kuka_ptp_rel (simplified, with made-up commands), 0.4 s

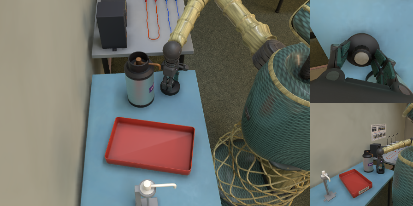R joints 113 70 64 136 92 82 -87, 508 -293 43, -1 -1 -100, 48 87 -1, 70. Torso joints 452. Camera 631 687 1198, -2 -59 -81, -100 4 0

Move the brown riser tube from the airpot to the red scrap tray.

PTP_REL {A1 5.18, A2 0.25, A3 2.31, A4 0.66, A5 3.67, A6 3.36, A7 5.28}
GRIP(33.3)
